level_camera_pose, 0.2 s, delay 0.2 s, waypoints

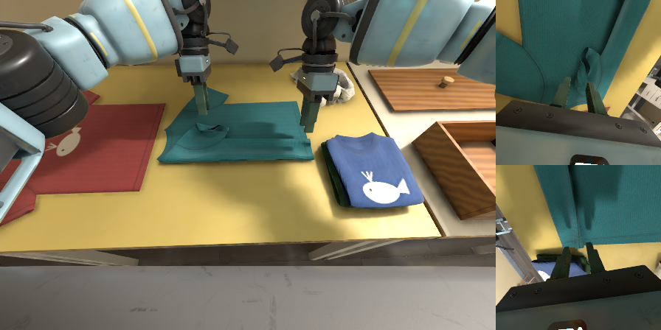R 146 338 329, 1 93 -38, -2 38 93, 30. L -116 335 387, 2 93 -38, 3 -38 -93, 30. Base. Head 0 58. Camera 398, 0 85 53, 100 0 0
R536584332501593462498538593030 L471584347502593462503462407030 B500500500 E500500

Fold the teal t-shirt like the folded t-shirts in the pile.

R536582333501593463498537593030 L471581347502593463503463407030 B499500500 E500499
